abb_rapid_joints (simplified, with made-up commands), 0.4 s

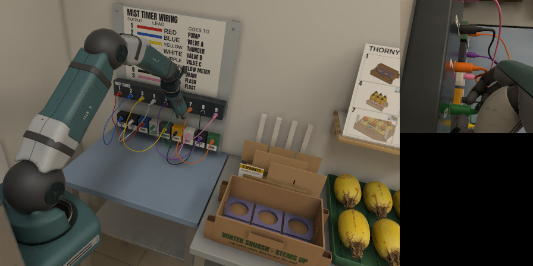R joints -7 42 79 37 120, 746 107 206, 51 59 -63, -7 -70 -71, 9, tips 18 30 107, 18 64 108, 6 43 74. Torso joints 705. Camera -190 -500 779, 76 39 -52, 50 -86 9
MoveAbsJ [-7.1,42.4,78.5,37.4,120.4], v10, fine, tool0;
g_MoveTo 9.2;
Set_thumb [17.7,29.8,106.5];
Set_index [17.5,64.4,108.0];
Set_middle [6.4,43.5,74.1];
Set_torso [704.9];

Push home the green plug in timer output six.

MoveAbsJ [-7.0,42.5,78.3,37.5,120.0], v10, fine, tool0;
g_MoveTo 4.0;
Set_thumb [17.6,30.6,106.7];
Set_index [19.1,55.7,108.2];
Set_middle [6.4,43.5,74.8];
